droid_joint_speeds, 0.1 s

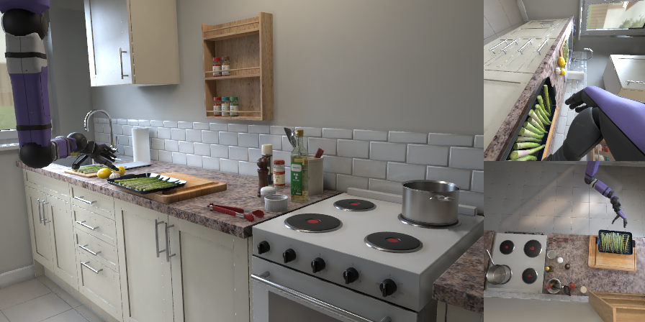R joints -53 -7 103 26 -30 -62, 399 307 1058, 77 -17 -61, 30 95 12, 93, tips 15 -10 122, 21 104 119, 4 105 123, -13 106 120, -28 101 98. Torso joints 598. Base. Camera -431 -1297 1345, 70 69 -16, 70 -71 -2

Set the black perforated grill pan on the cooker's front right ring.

[-0.18, -0.02, -0.10, 0.25, 0.04, -0.65, 0.00, 0.000, 0.000, 0.000, 0.000, 0.000, 0.000, 0.000, 0.000, 0.000, 0.000, 0.000, 0.000, 0.000, 0.000, 0.000, 0.000, 0.000, 0.000, 0.00]
